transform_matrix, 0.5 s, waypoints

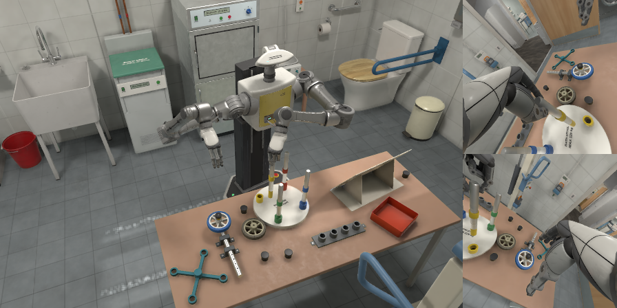R 330 -497 1092, 5 -1 -100, 98 -17 5, 104, tips 9 -10 133, 25 112 135, 7 113 135, -11 113 131. L 475 -266 1062, 3 -4 -100, -65 76 -5, 9, tips 15 -32 134, 17 -65 135, 7 -48 68, -11 -46 60. Base. Camera 1473 -1021 2207, -66 35 -66, 50 87 -3
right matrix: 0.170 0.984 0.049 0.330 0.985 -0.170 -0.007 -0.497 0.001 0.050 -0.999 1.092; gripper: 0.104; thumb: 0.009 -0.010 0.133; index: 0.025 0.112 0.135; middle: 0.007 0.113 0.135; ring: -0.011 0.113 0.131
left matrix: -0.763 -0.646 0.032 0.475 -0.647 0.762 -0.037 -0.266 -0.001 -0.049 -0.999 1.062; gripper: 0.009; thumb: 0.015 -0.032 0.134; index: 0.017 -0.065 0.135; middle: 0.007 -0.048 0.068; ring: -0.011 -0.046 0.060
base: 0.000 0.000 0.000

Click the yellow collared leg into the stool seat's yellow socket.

right matrix: 0.165 0.985 0.048 0.331 0.986 -0.165 -0.004 -0.497 0.004 0.048 -0.999 1.093
left matrix: -0.759 -0.650 0.037 0.425 -0.651 0.757 -0.045 -0.298 0.002 -0.058 -0.998 1.049; gripper: 0.000; thumb: 0.018 -0.056 0.126; index: 0.021 -0.043 0.126; ring: -0.011 -0.045 0.061
